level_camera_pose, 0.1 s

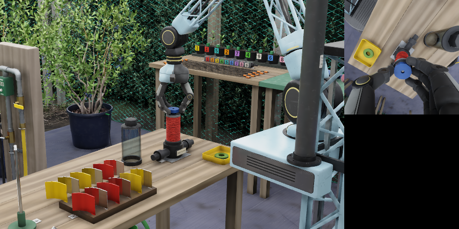R 10 540 1926, 0 100 -1, -99 0 13, 41, tips 0 -30 176, 30 19 176, 0 34 179, -30 21 176. Camera 745, 0 28 96, 100 0 0
R503635731500600499401500513041t500500500i500500500m500500500r500500500

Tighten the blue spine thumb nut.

R502635731500600499415500553026t500512497m500487497
